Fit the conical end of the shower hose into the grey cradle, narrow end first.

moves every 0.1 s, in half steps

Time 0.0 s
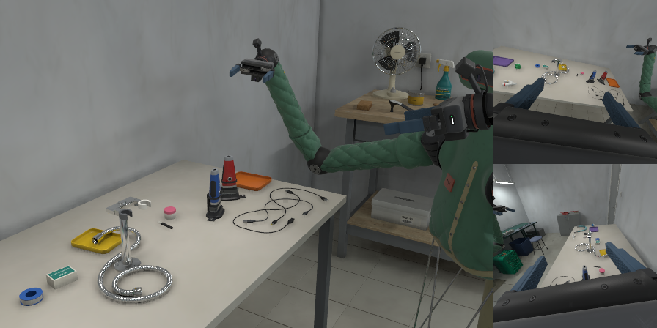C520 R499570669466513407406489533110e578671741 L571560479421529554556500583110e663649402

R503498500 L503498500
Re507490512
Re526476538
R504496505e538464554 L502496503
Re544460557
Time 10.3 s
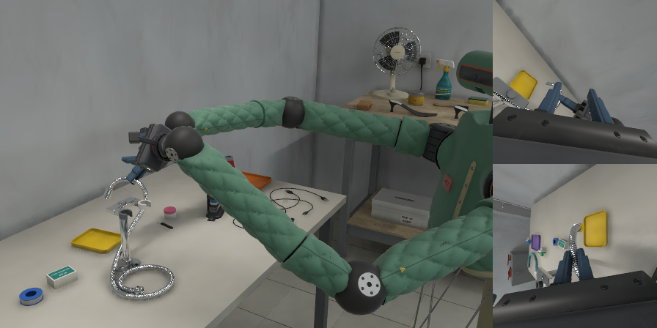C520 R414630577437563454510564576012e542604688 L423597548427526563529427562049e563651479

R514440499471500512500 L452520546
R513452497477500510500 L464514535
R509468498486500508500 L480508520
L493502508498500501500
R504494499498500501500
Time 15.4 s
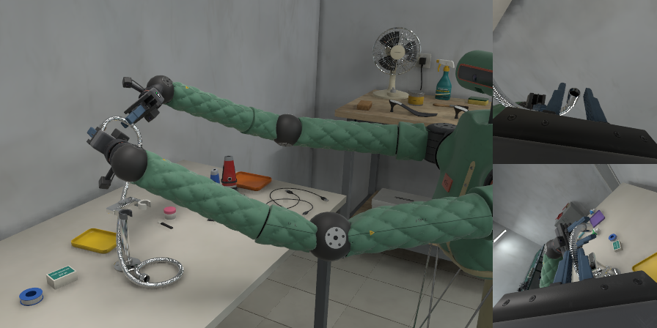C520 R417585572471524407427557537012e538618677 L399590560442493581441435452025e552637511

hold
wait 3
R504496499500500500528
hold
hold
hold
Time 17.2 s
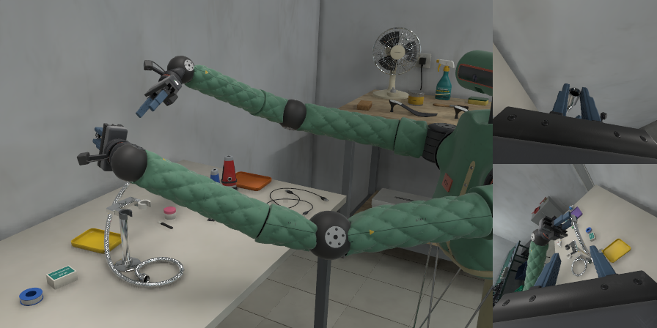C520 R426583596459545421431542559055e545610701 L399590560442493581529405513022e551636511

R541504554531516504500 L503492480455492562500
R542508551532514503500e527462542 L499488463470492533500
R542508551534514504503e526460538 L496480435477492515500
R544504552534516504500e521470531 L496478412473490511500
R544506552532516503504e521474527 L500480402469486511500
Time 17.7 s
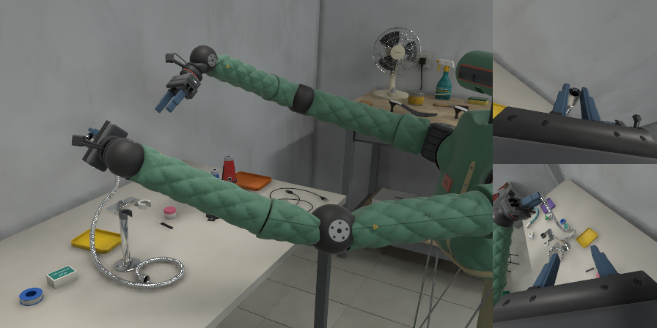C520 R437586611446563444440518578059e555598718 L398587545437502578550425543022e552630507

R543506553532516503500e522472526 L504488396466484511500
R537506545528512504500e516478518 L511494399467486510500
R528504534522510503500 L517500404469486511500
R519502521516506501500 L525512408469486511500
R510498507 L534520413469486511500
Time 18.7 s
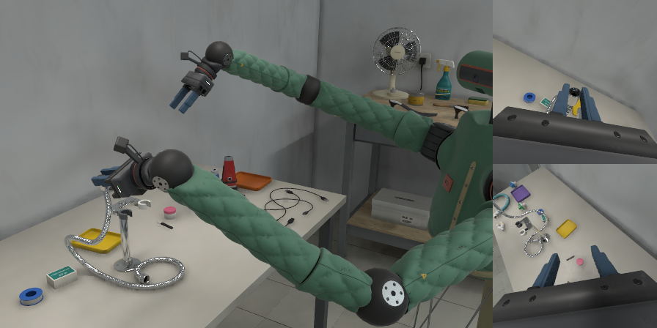C520 R444588621440571463448500585059e562591726 L418601505416526548543477588022e570647464

L578566503474490509500
L575566523479492509500
L573566540480494507500
L561554544484496505500
L545540539490496503500
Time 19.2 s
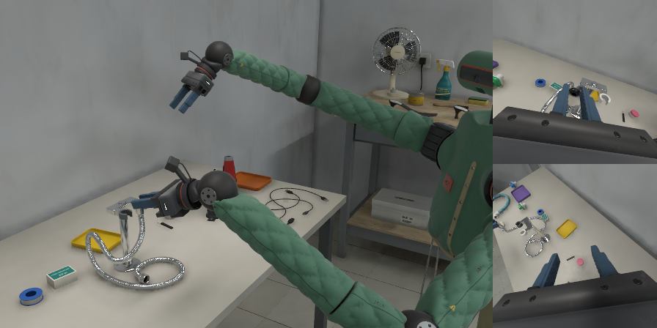C520 R444588621440571463447500585059e561591726 L436618512411529536537497593022e585663450

L528524527494498502500
L513508513
hold
hold
hold
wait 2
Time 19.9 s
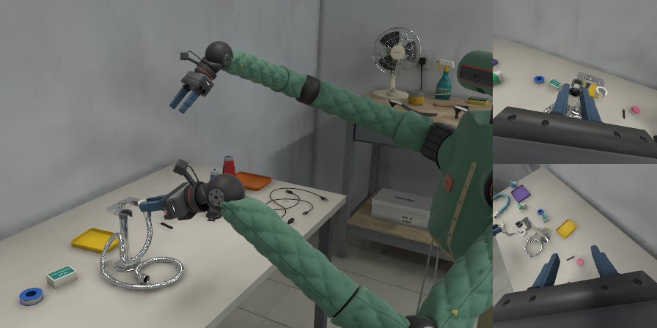C520 R444588621440571463447500585059e561591725 L438620515411529535537499593022e587666449

R502496503 L500498500
hold
R504496502
hold
hold
L475494517498498501500
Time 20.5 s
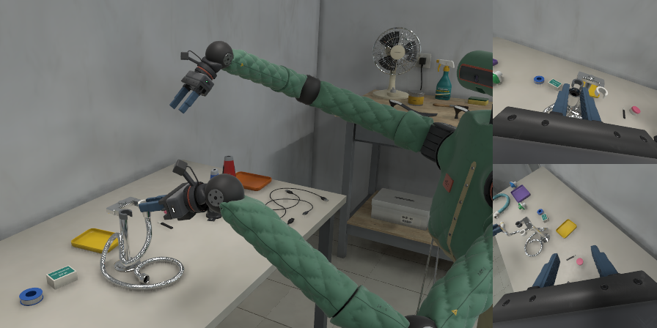C520 R444587621440571463448500585059e561591726 L438620515411529535537498593022e587666449

L448494534
L444494543
R501498502 L453496534498500501500
L467498523
R504494499 L478498514
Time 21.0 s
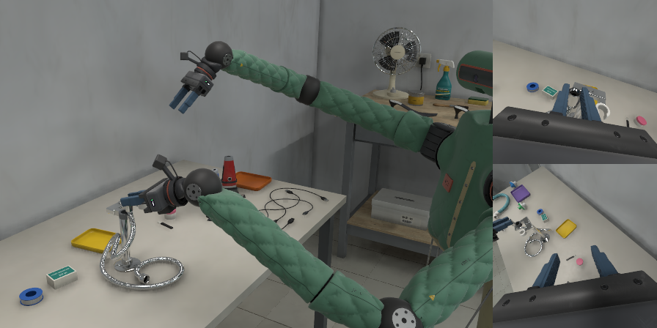C520 R444588621440571463447500585059e561591726 L424620523411529535536500593022e577662460

L488502507
L495506504
L500512500
L502516499
L502518499
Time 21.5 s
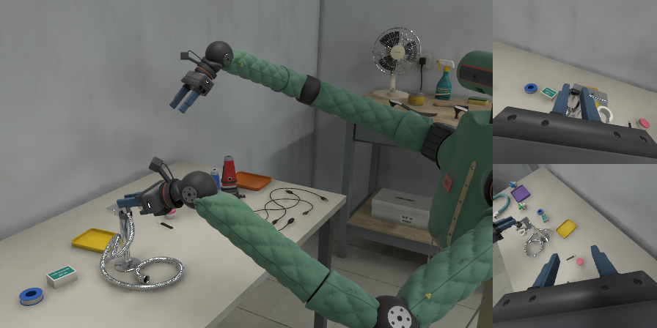C520 R444587621440571463448500585059e561591726 L422622524411528535536500593022e576663462

L502526499
L502528499
R502498499 L502522499
L503516498
hold
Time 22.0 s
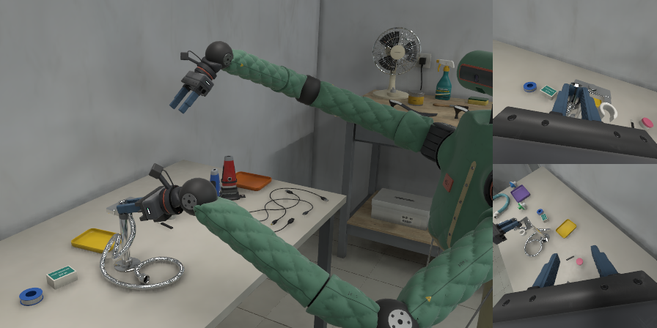C520 R444588622440571463448500585059e561591726 L422626524410528535536500593022e577665462

hold
R497500472498496501500 L503500498500500500500
R490504444494490502496 L502494499500500503500
R484510414491486502500 L503490498504500509500
R481512399491482502494 L503490498508498517500
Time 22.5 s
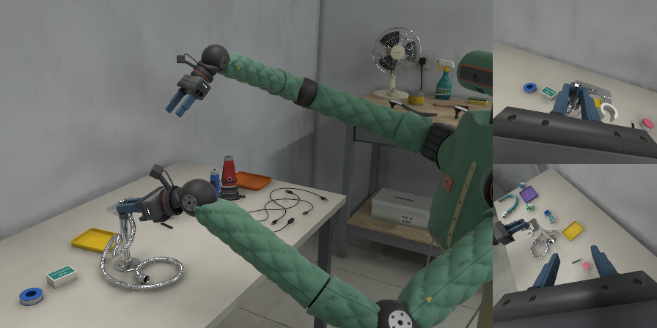C520 R441589611442569456442503582055e557593720 L422626524410525535536500593021e577666462

R481516389491480502500e451524419 L503492498510500523500
R478516389488480501497e453526415 L504490499511500527500
R480518392487480503500 L504492499512500526500
R481520393488480504497 L504494502511500521500
R480526395490478503500 L504494502505500514500
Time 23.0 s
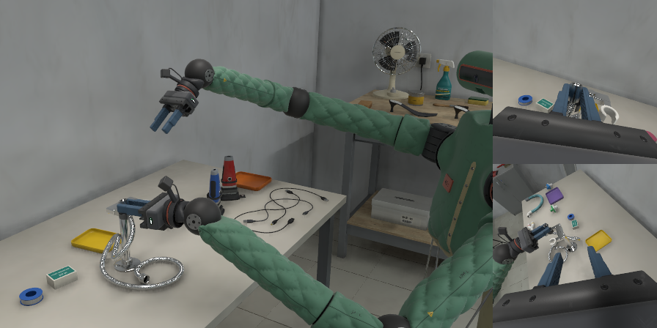C520 R435595581451563440428510568047e547599700 L422625524407502536536499593021e580677464

R481526396488478501500
R481532396488480501500 L503494500
R482532398488480504495
R482536398488480504500
R480540402488480501497
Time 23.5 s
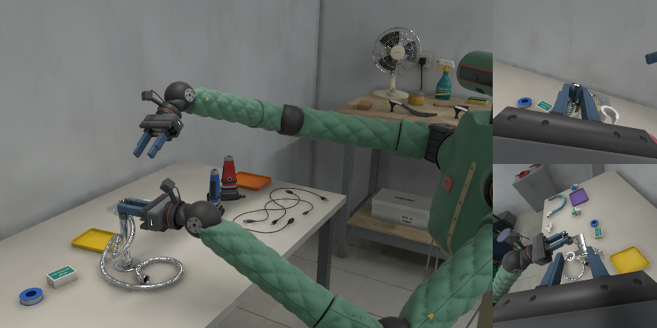C520 R430603555463557426416514553042e538610676 L422625524407500536536499593021e581678464

R481542406488482501500
R485544411490482503500
R489536433492486503500
R496522458494492502500
R499510483496496501500
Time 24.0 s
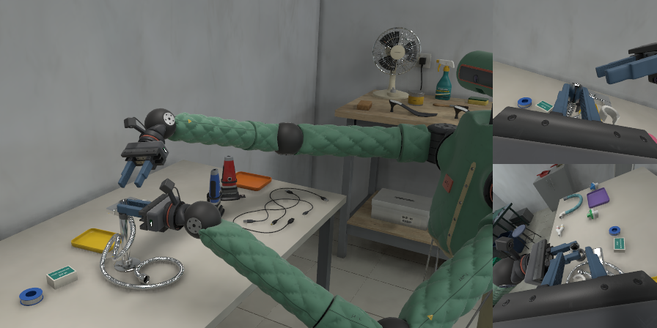C520 R425615532475550417409517538039e536620654 L422625524407500536536499593021e580678464

R502498499
hold
hold
R498510484492502493497
R493522468486502485493
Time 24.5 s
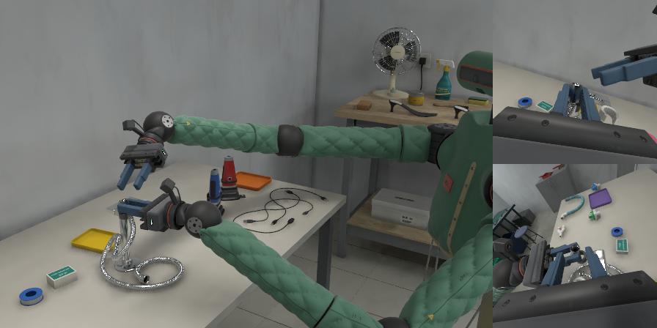C520 R425616530476548416409518536039e536621651 L422624524407500536536499593021e581678464

R492526460486500485500
R494512469492500493500 L501498502
R500506480
R503500490 L505494504
L504494505
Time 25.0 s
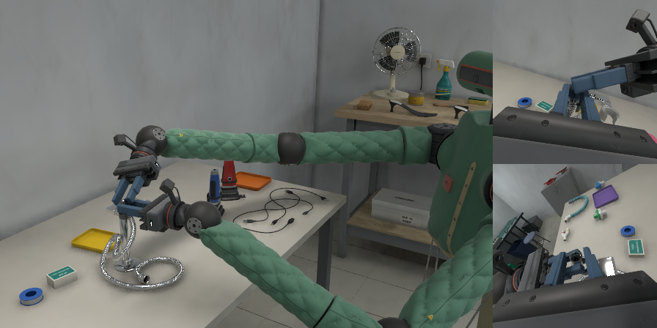C520 R423622522480543412411528535032e536624641 L422625524407500536536499593021e581678464

R502496503499502498500
hold
R502496503500500500468
hold
hold
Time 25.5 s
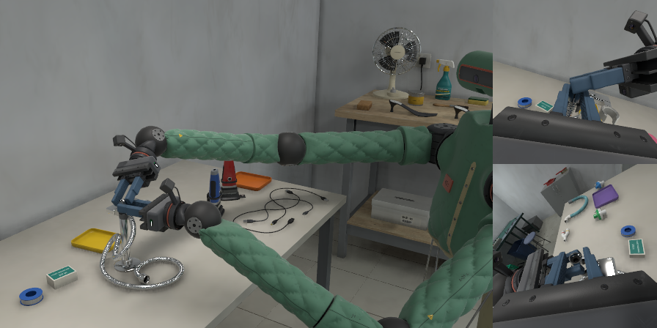C520 R422622521480543412411529535022e536624640 L422625524407500536536499593021e581678464

L502496503
hold
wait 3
L502496503500500500511
hold
hold
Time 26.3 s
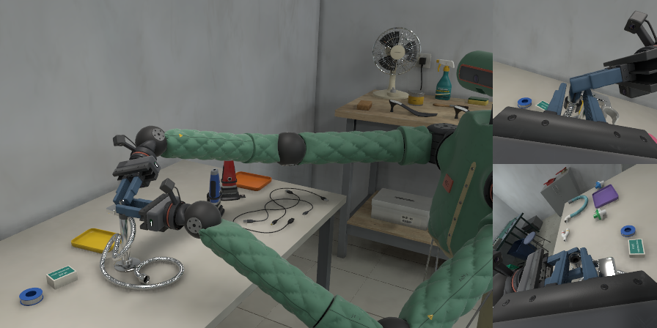C520 R422622521480544412411529535022e536624641 L422625524407500536536499593032e581678465

hold
L510496500
L525496493
L543496487
L557496482
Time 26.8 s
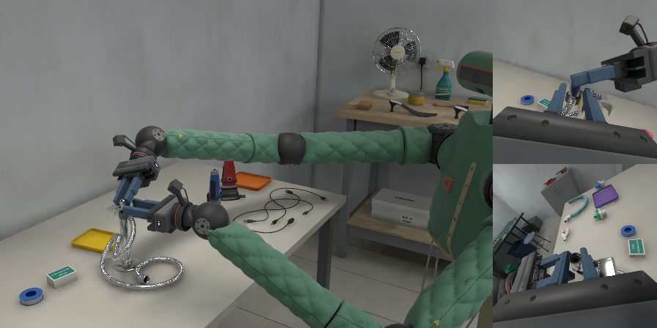C520 R422622521480544412411529535022e536624641 L428625521407500536536499593032e584680462

R505494504500500507500 L561492478498502494510
R504494502505500516500 L559482478493504485500
R504494505508500524500 L551476481487506477521
R505494504510500530500 L544472482485508471500
R504494502510500530500 L537468482486508468511
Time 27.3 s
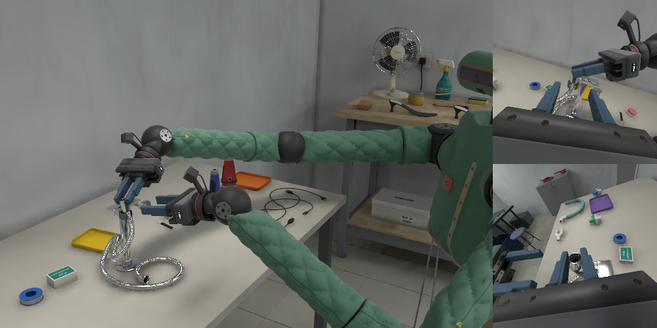C520 R423621521471544415407509536022e536624645 L442620515410520539540500592062e590673449

R504496502509500528500 L535468480484508467500
R504496502506500521500 L533472484484508469506
L526476488487506477500
L516484495492504486500e490470500
L509492498e494486502
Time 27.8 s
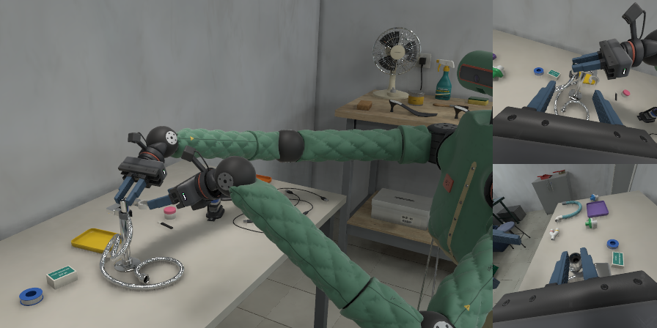C520 R423621521466544417407497536022e536624648 L448615512419542540544500590070e589657443

hold
R504496502
hold
hold
R501494504
R499496506
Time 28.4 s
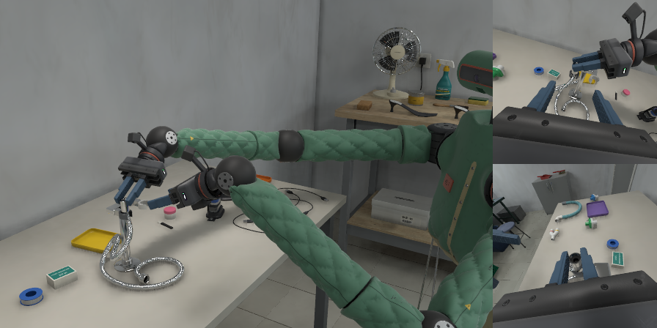C520 R423622521466544417407498536022e536624648 L448615511419542540545500590070e590657442

R501500504
R502504503
R502508503 L502496503
R502512503
R502514503
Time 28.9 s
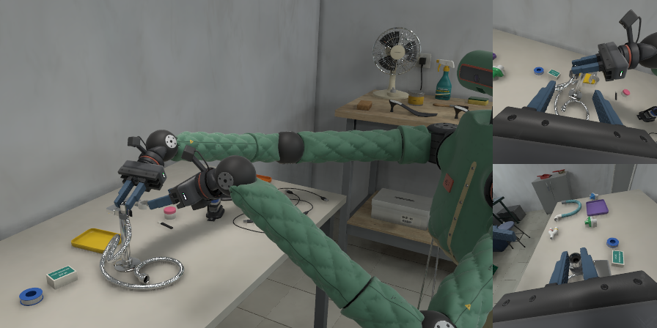C520 R423625522466544417407498536022e536625649 L448615511419542540545500590070e590657442

R504512502
R502510503
R502510503
hold
hold
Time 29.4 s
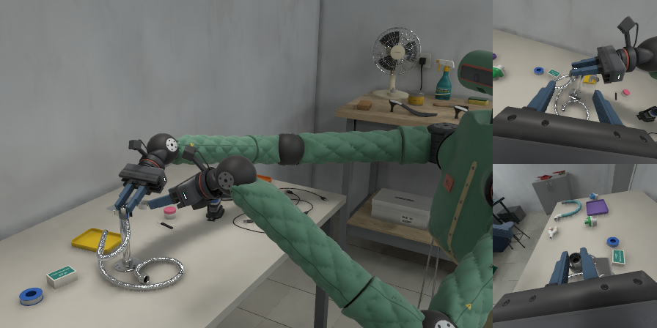C520 R423626522466543416407497536022e536627649 L448615511419542540545500590070e590657442

R501506502
hold
hold
hold
hold
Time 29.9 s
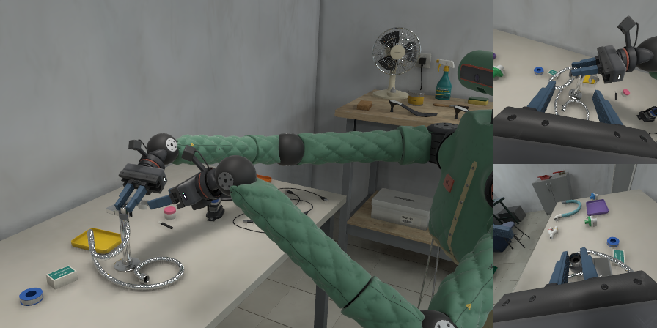C520 R423626522466543416407497536022e536627649 L448615511419542540545500590070e590657442

hold
hold
R501500502
R501494502
hold
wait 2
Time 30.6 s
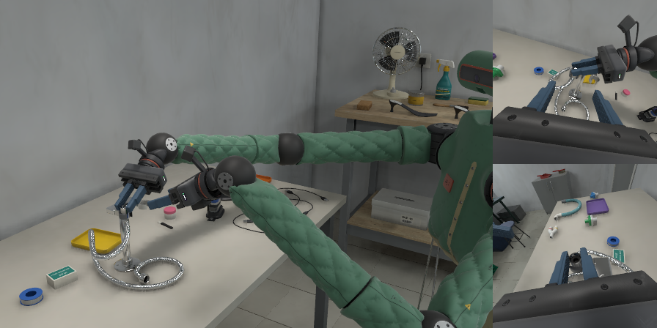C520 R423626522467544417407498536022e536627649 L448615511419542540545500590070e590657442

R501494502501502502512
hold
hold
hold
hold
hold
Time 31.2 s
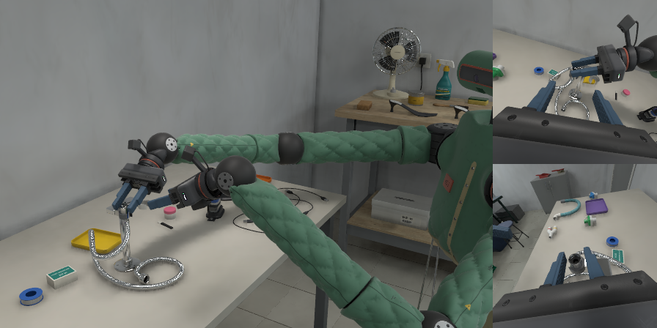C520 R422626521466544417407497537034e536626649 L448615511419542540545500590070e590657442

R507488510500500500504
R513476523
R518458539500500500511
R523444550
R525436556498500501507
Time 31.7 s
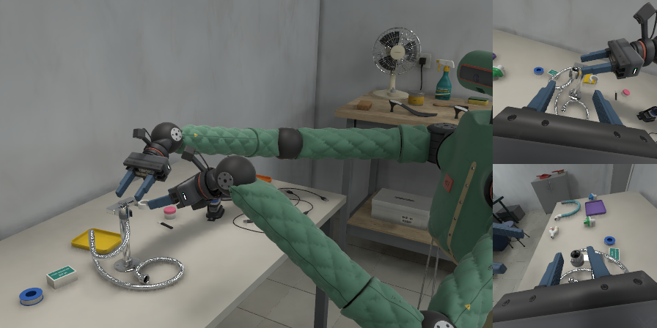C520 R425619529466544417407497537045e536623658 L448615511419542540545500590070e590657442

R527434558
R523442550500498500503
R519456538
R514472525
R507484512
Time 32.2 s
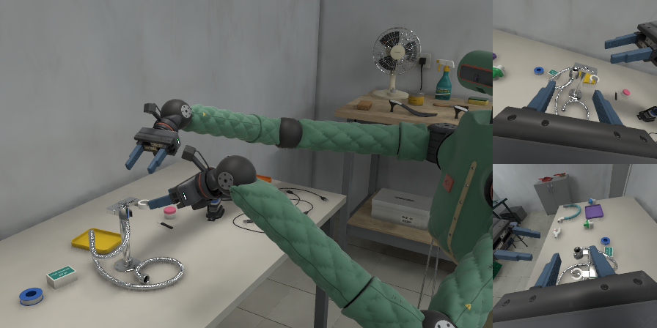C520 R430606540466544417407497536054e537618670 L448615511419542540545500590070e590657442

hold
hold
hold
hold
R502496503
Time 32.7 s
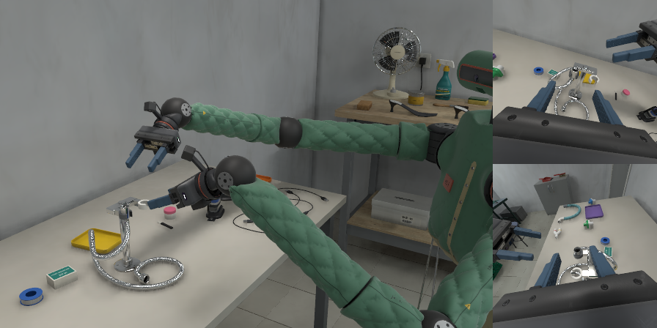C520 R430606540466544417407497536054e537618670 L448615512419542540545500589070e590657442

hold
hold
hold
hold
hold
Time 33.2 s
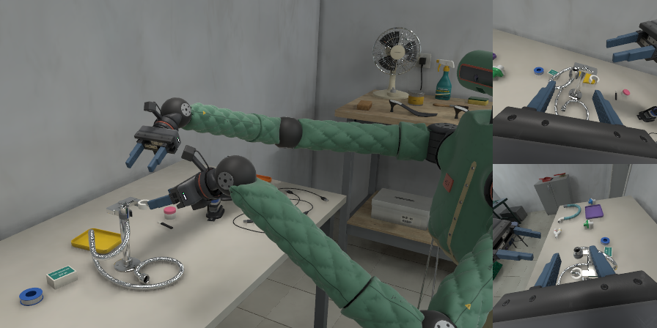C520 R430606540466544417407497536054e537618670 L448615511419542540545500590070e590657442

done
